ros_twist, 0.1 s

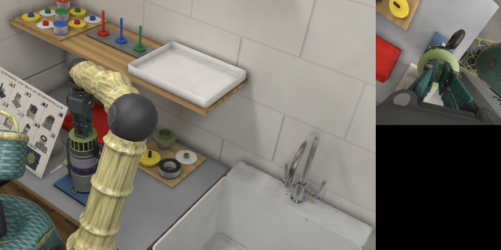R 538 39 278, 0 -1 -100, -100 -2 0, 13. Base. Camera -576 -673 1261, 78 23 -58, 35 -93 10

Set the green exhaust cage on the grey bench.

twist: {linear: {x: -0.001, y: 0.007, z: 0.000}, angular: {x: -0.04, y: -0.04, z: 1.96}}
gripper: {position: 0.006}
cmd_vel: {linear: {x: 0.000, y: 0.000}, angular: {z: 0.00}}
